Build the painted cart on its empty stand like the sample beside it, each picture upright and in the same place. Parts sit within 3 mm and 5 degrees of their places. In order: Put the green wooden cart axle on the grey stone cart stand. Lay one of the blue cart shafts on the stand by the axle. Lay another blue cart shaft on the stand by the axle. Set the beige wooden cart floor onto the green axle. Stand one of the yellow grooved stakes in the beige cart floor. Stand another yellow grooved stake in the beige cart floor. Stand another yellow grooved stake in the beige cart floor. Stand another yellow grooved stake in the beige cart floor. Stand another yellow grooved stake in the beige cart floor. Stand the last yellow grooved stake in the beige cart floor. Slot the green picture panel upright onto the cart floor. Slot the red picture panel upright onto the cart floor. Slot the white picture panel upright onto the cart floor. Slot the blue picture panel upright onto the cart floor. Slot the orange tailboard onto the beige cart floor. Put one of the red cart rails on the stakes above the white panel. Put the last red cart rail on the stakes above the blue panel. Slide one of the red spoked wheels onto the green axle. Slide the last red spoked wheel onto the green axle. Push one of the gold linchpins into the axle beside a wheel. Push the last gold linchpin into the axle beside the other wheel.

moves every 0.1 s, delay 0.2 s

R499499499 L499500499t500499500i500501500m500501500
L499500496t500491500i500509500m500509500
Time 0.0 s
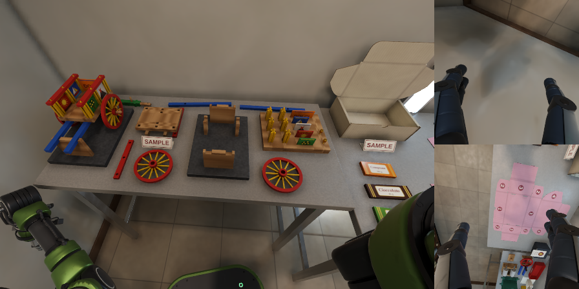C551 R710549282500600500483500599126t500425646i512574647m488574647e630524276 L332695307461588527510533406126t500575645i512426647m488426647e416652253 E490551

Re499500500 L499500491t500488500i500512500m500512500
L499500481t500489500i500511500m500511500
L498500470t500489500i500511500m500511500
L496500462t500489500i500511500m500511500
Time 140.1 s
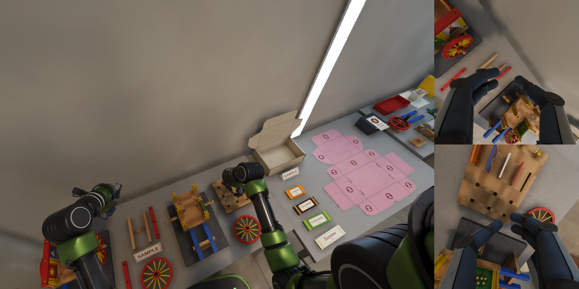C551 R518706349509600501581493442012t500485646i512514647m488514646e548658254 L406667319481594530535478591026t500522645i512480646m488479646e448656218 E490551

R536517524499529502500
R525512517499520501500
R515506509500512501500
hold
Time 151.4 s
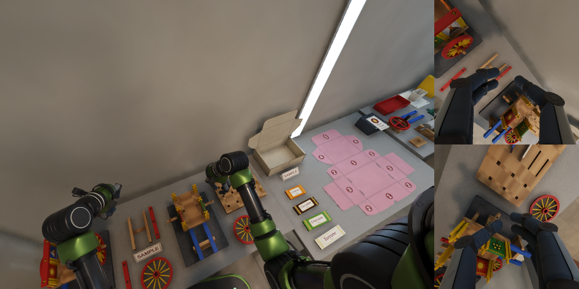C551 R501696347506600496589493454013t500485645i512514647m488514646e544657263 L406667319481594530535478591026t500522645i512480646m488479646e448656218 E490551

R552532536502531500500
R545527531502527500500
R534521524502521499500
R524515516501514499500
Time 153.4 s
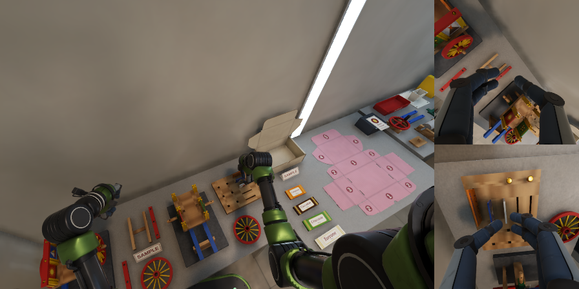C551 R532715369503600495544494410013t500485645i512514647m488514646e547656269 L406667319481594530535478591026t500522645i512480646m488479646e448656218 E490551

R501528499
R501526500
R500519499
R500511499t500504500i500496500m500497500
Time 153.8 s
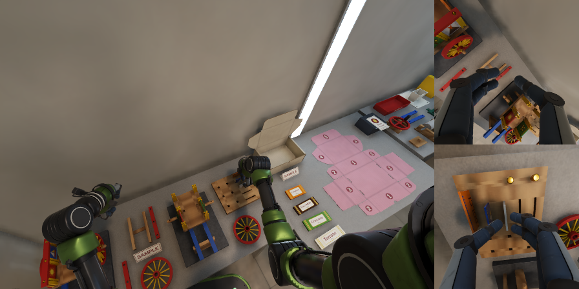C551 R532724369503600495543494410013t500485645i512514647m488514646e547656270 L406667319481594530535478591026t500522645i512480646m488479646e448656218 E490551

Rt500505500i500495500m500496500
Ri500495500m500496500
Rt500505500i500495500m500496500
Rt500505500i500495500m500496500
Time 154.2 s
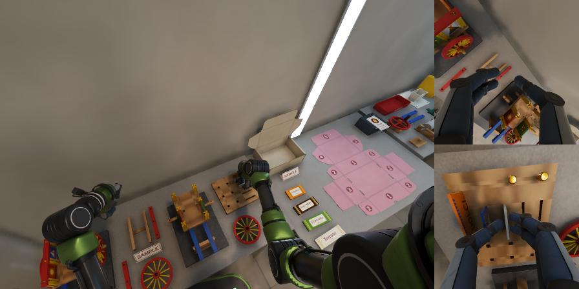C551 R532729369503600495543494410007t500487645i512511647m488512646e547655271 L406667319481594530535478591026t500522645i512480646m488479646e448656218 E490551

Rt500503500i500498500m500496500
Rt500502499i500497499m500499500
R500500499t500507497i500493497m500496498
Rt500512494i500490495m500492496
Rt500513494i500489495m500491496
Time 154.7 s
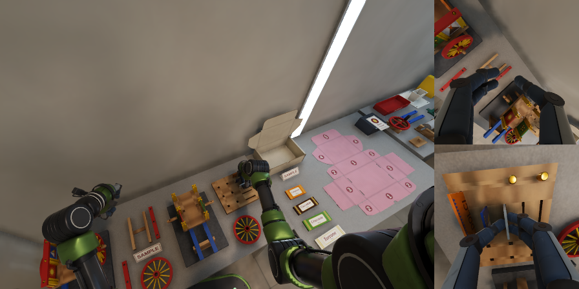C551 R532729369503600495543494410001t500491646i512508647m488509647e547655271 L406667319481594530535478591026t500522645i512480646m488479646e448656218 E490551

Rt500513494i500489495m500491496
R500497499
R500493499
R500485499
R499476499
R497467498500497500500
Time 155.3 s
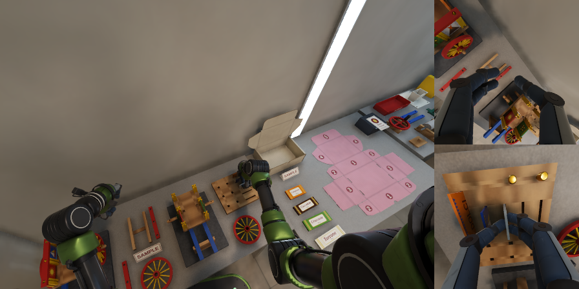C551 R532728369503600495543494410000t500492645i512508647m488508646e547655271 L406667319481594530535478591026t500522645i512480646m488479646e448656218 E490551

R492460495500493500500
R478458489500483500500
R464459482499472500500
R452460476499462500500
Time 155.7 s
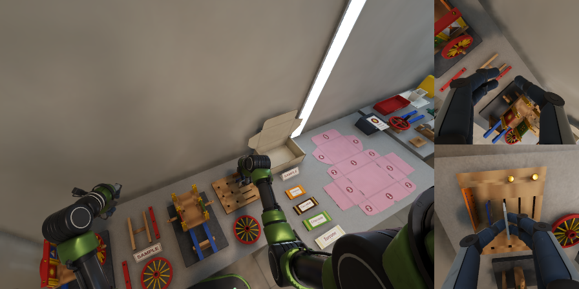C551 R531718368503600495546494411000t500492645i512507647m488508646e547656269 L406667319481594530535478591026t500522645i512480646m488479646e448656218 E490551

R445461473499456500500
R441462472499453500500
R440462471499452500500
R440462471499452500500
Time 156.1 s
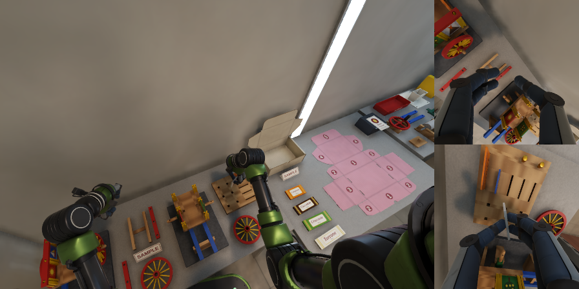C551 R516704361505600497577494437000t500492645i512507647m488508646e545656268 L406667319481594530535478591026t500522645i512480646m488479646e448656218 E490551

R441462471499453500500
R445464473499456500500
R449468475499460500500
R458475479499466501500
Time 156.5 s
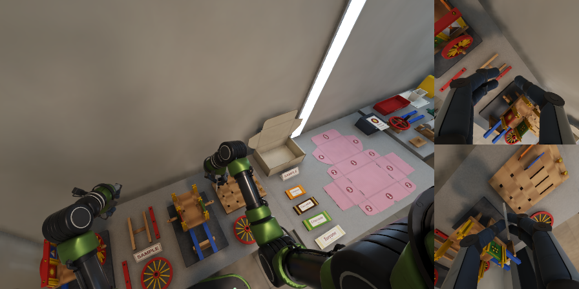C551 R495691351508600500599492490000t500492645i512507647m488508646e540655272 L406667319481594530535478591026t500522645i512480646m488479646e448656218 E490551

R466482483499473501500
R478493489499482501500
R488501493499490500500
R496507497500495500500
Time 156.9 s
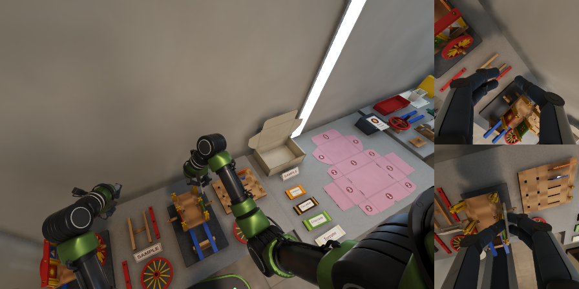C551 R479681344507600503594492533000t500492645i512507647m488508646e533652278 L406667319481594530535478591026t500522645i512480646m488479646e448656218 E490551

R499507498
R501506499
R501504499
hold
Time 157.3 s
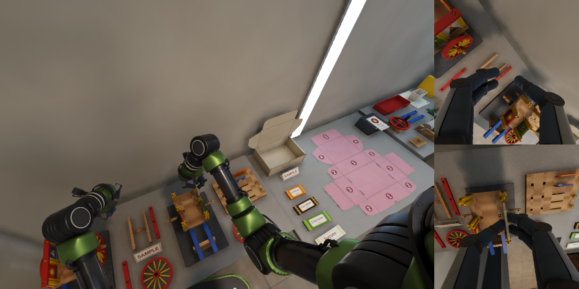C551 R475682343507600503590492542000t500492645i512507647m488508646e532652278 L406667319481594530535478591026t500522645i512480646m488479646e448656218 E490551

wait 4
R501499499
hold
hold
R501501499500502500500
R501503500500503500500
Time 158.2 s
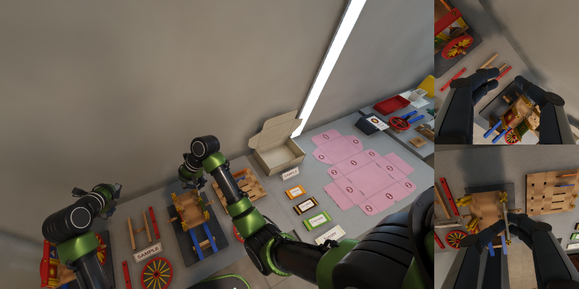C551 R475684343507600503590493542000t500492645i512507647m488508646e532652278 L406667319481594530535478591026t500522645i512480646m488479646e448656218 E490551

R501505500
R501507500500502500500
R501510499
R500513499
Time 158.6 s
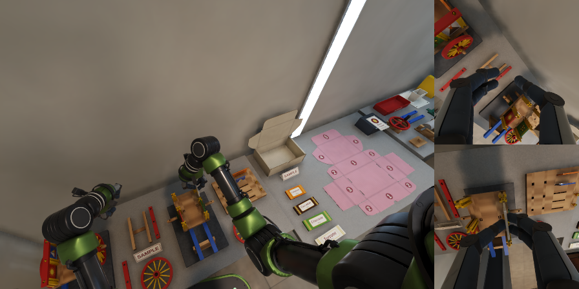C551 R475685343507600503592493540000t500492645i512507647m488508646e532652278 L406667319481594530535478591026t500522645i512480646m488479646e448656218 E490551

R500516499
R500519499
R501521499
R501522498
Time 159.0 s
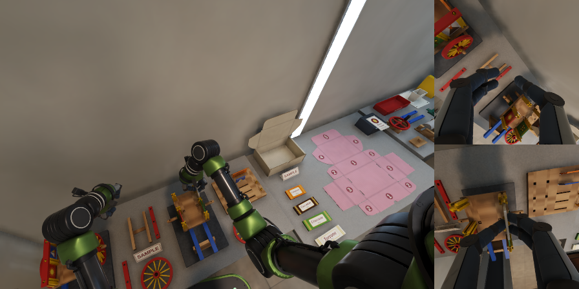C551 R475690343507600503592493539000t500492645i512507647m488508646e533652277 L406667319481594530535478591026t500522645i512480646m488479646e448656218 E490551

R501521499
R501518499
R501513499
R501508499
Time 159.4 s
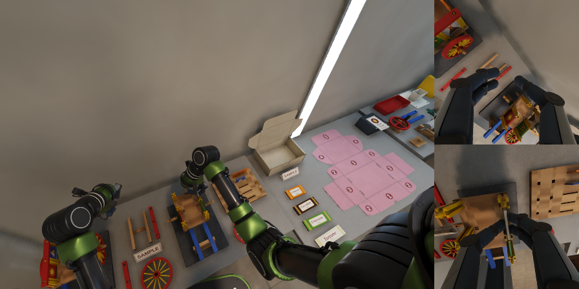C551 R475698343507600503592493539000t500492645i512507647m488508646e533653276 L406667319481594530535478591026t500522645i512480646m488479646e448656218 E490551

hold
hold
hold
Rt500506498i500494498m500495498
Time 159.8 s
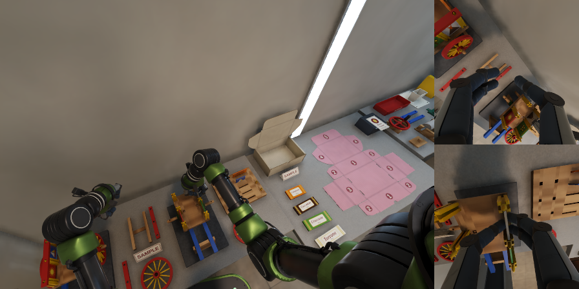C551 R475701343507600503592493539000t500492645i512507647m488508646e534653275 L406667319481594530535478591026t500522645i512480646m488479646e448656218 E490551

Rt500501500i500499500m500499500
Rt500499500i500502500m500502500
Rt500497500i500503500m500503500
Rt500496499i500504499m500504499
Rt500495500i500505500m500505500
Rt500496500i500504500m500503500
hold
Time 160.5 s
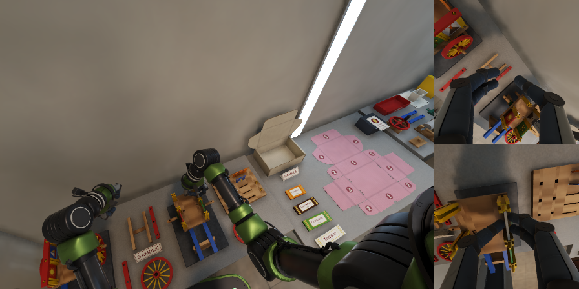C551 R475701343507600503592493539006t500488645i512511647m488512646e534653275 L406667319481594530535478591026t500522645i512480646m488479646e448656218 E490551

R500497499
R500493499
R501486499500501500500
R502478500500502500500
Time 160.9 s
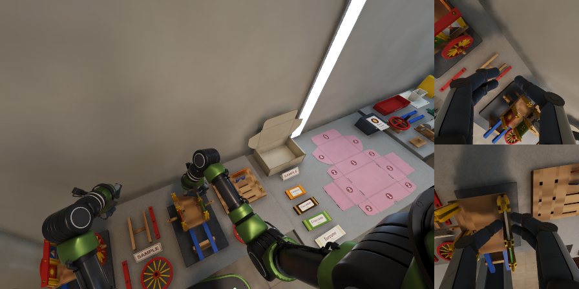C551 R475700343507600503592493539012t500485645i512514647m488514646e534653275 L406667319481594530535478591026t500522645i512480646m488479646e448656218 E490551

R510477506500509500500
R521484513500518500500
R535496521500529500500
R545508527500537500500
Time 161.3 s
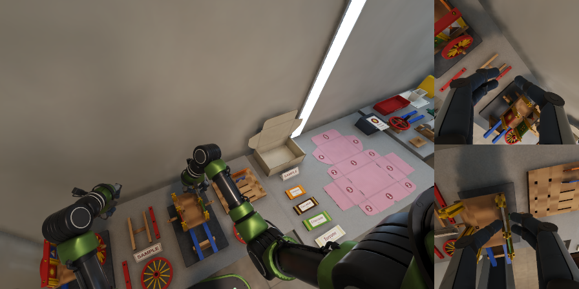C551 R477694344507600503594493533012t500485645i512514647m488514646e534653276 L406667319481594530535478591026t500522645i512480646m488479646e448656218 E490551

R552518532500542501500
R555524533500543501500
R556527534501544500500
R555528534501544500500
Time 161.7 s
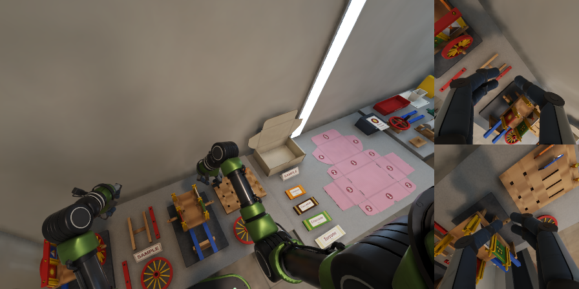C551 R493697354507600499599493489012t500485645i512514647m488514646e539654274 L406667319481594530535478591026t500522645i512480646m488479646e448656218 E490551

R554528533501544499500
R552526532501542500500
R547524529501539499500
R542521525501534499500
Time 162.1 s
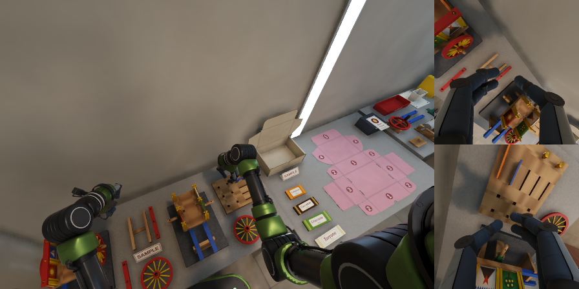C551 R512707366505600495579493439012t500485645i512514647m488514646e543655274 L406667319481594530535478591026t500522645i512480646m488479646e448656218 E490551

R533517520501527499500
R523511514502519500500
R513506508502511500500
R506502502
